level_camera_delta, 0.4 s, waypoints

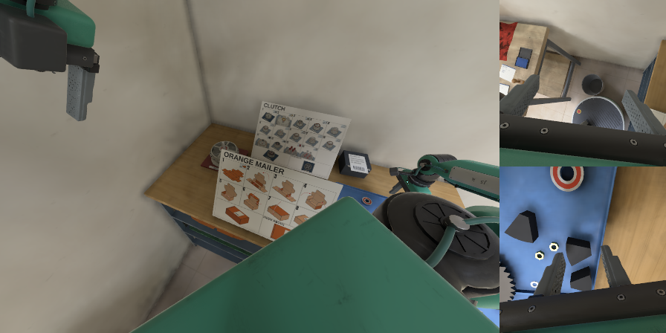R 624 624 369, 1 100 0, 12 0 99, 47. L -251 96 155, -56 80 -21, 25 40 88, 110. Base. Head -30 49. Camera 685, 0 75 66, 100 0 0

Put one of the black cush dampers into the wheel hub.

R541492487500509500509 L500500500 B500500500 E501500
